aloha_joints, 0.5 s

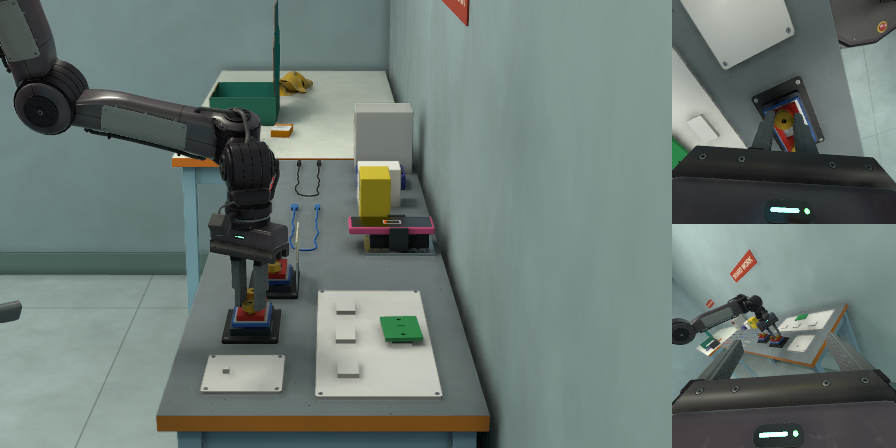R joints -46 69 -18 112 9 45 -124, 306 -183 249, 51 86 -7, 76 -49 -44, 110. L joints 5 18 5 75 -65 -71 133, 431 308 52, 0 0 -100, -97 24 0, 23. Torso joints 930. Base. Camera 963 -1161 651, -25 92 -29, 96 26 0
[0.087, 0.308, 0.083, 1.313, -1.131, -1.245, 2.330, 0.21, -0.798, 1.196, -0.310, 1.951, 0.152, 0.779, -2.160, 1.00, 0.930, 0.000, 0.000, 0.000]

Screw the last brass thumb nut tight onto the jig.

[0.158, 0.474, -0.148, 1.281, -1.226, -1.046, 1.799, 0.00, -0.797, 1.196, -0.311, 1.950, 0.151, 0.779, -2.159, 1.00, 0.930, 0.000, 0.000, 0.000]
